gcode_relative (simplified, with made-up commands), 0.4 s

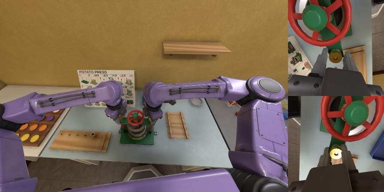R 366 -76 203, 0 0 -100, 96 29 0, 27. L 392 92 200, 0 0 -100, -83 56 0, 39. Base. Head -6 49. Camera 128 -9 669, 66 -7 -75, -11 -99 0

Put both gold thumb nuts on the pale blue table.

T1 G91 G1 X-0.4 Y-0.7 Z2.4 A-0.4 B-0.2 C41.6 S17.0
T2 G91 G1 X-0.1 Y-0.1 Z-0.3 A0.1 B0.0 C-41.6 S38.9
